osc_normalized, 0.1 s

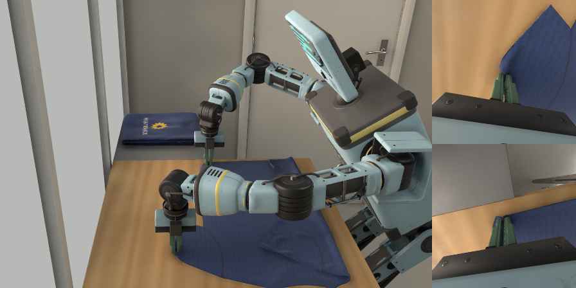R 545 -243 15, 0 0 -100, -100 1 0, 5. L 680 258 15, 0 0 -100, -100 2 0, 5. Base. Camera 693 1301 874, -10 -89 -45, -99 10 3

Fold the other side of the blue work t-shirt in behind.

[0.000, 0.000, 0.000, 0.000, 0.000, 0.000, 0.88, 0.000, 0.000, 0.000, 0.000, 0.000, 0.000, 0.88, 0.000, 0.000, 0.000]
